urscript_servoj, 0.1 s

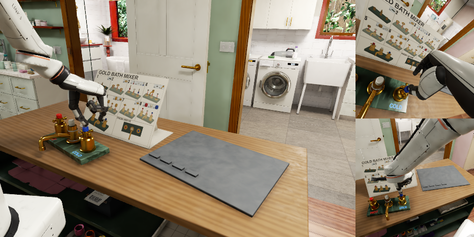R joints -12 10 126 -77 42 99, 590 3 140, 8 -4 -100, 71 -70 8, 21, tips 19 38 175, 21 98 178, 9 62 105, -14 57 94, -30 55 84. Torso joints 548. Base. Camera -191 -369 464, 93 6 -36, 8 -100 2
servoj([-0.2175, 0.1832, 2.1998, -1.3437, 0.7413, 1.7364])
rq_move(215)
set_thumb([0.019, 0.038, 0.175])
set_index([0.021, 0.098, 0.178])
set_middle([0.009, 0.062, 0.105])
set_ring([-0.014, 0.057, 0.094])
set_little([-0.030, 0.055, 0.084])
set_torso([0.548])
set_base([0.000, 0.000, 0.0000])

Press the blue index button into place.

servoj([-0.2304, 0.2330, 2.2182, -1.4538, 0.7578, 1.8553])
rq_move(209)
set_thumb([0.022, 0.034, 0.178])
set_little([-0.030, 0.055, 0.085])
set_torso([0.546])
